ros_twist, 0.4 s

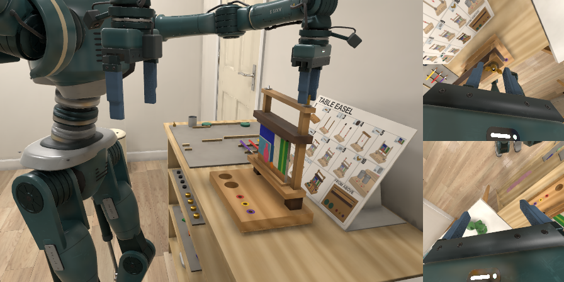R 302 -265 353, 0 0 -100, 0 100 0, 110. L 593 45 331, 1 0 -100, -40 -92 -1, 44. Base. Camera 565 -769 483, -23 92 -33, 97 25 4

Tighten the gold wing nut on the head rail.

right_twist: {linear: {x: 0.000, y: 0.000, z: 0.000}, angular: {x: 0.00, y: 0.00, z: 0.00}}
right_gripper: {position: 0.110}
left_twist: {linear: {x: 0.000, y: 0.000, z: 0.000}, angular: {x: 0.00, y: 0.00, z: 0.01}}
left_gripper: {position: 0.024}
cmd_vel: {linear: {x: 0.000, y: 0.000}, angular: {z: 0.000}}
